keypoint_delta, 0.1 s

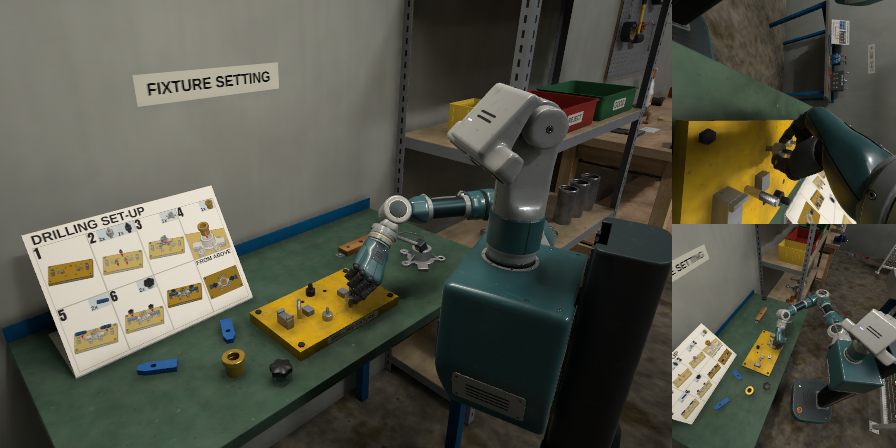R 39 621 952, -58 81 4, 0 5 -100, 9, tips 17 30 124, 16 63 125, 7 45 63, -10 43 55, -22 42 51. Base. Camera 678, 0 42 91, 100 0 0

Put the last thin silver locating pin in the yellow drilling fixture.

R501511501499499491499499508t502516495i502482494m500500500r500500500l501499500 B500500500
